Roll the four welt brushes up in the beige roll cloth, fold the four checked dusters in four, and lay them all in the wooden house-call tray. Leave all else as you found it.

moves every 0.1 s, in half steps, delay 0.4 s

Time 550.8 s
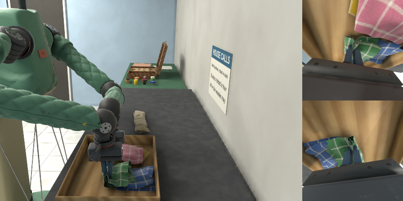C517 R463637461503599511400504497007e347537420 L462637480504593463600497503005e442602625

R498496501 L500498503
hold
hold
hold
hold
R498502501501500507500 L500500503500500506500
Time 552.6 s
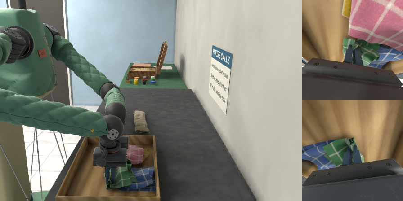C517 R465643461498599511400498497007e353542421 L464642480499593463600503503005e440603625

R496504501499500498507 L497506503500500500509
R493504501 L494506502
R491500502500500500507 L491504502
R489500502 L491502502
R489500502500500500506 L490502501500500500512
R489500502 L489502502
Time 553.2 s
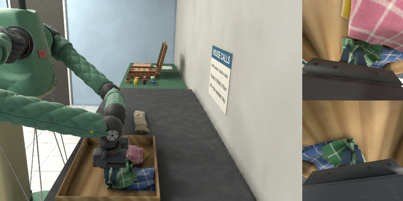C517 R465643461498599511400498497014e353541421 L464643480499593463600503503019e440604625

R490502504498500501506 L489502502500500500518
R490500504 L489504502
R490502504500500500506 L491504502500500500506
R489502502 L490504501
R489502502501500502506 L490504501501500502507
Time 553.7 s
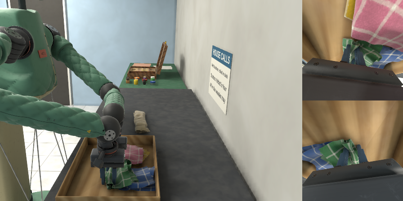C517 R463643461499599511400499497032e351540421 L462643480499593462600502503032e440605625

R489502502 L489504502501500502500
R491502502500500503506 L491504502500500500506
R489502502 L490504501
R491502502500500500506 L490504501501500502506
R489502502 L489504502
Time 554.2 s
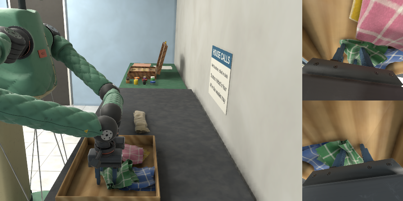C517 R461643461499599511400499497045e350539421 L460643480500593463600501503046e439605625

R489502502501500502507 L490504501500500503506
R489502502500500503500 L490504501
R491502502 L491504502
R493502504 L491504502
R493502504
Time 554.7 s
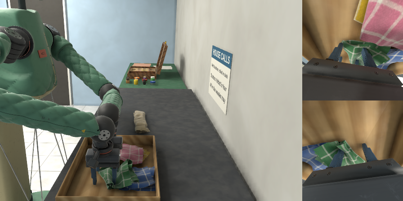C517 R459643461500599510400500497064e348538420 L458643480501593463600501503064e439606625

hold
hold
hold
hold
hold
